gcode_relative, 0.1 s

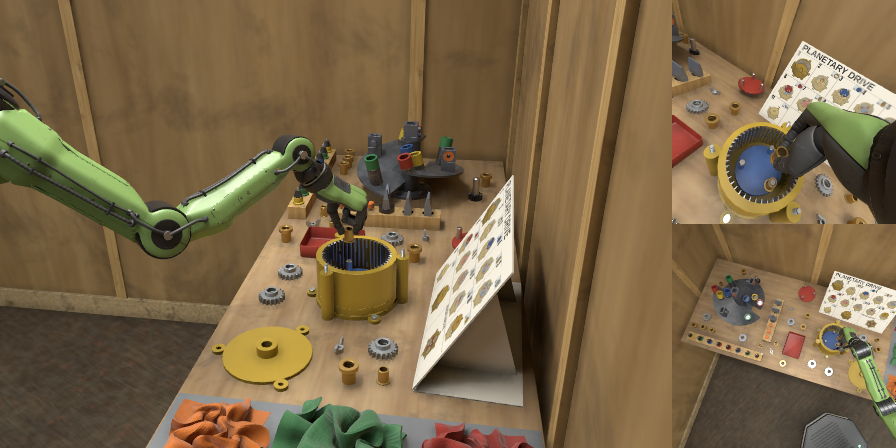R 682 -303 179, 11 16 -98, 78 -62 -1, 6, tips 15 33 124, 15 62 125, 7 45 63, -10 42 56. Base. Camera -77 -1258 782, 54 72 -44, 79 -61 -2

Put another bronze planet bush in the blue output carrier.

G91 G1 X3.2 Y0.6 Z-1.4 A0.1 B-0.1 C-0.1 S0.0
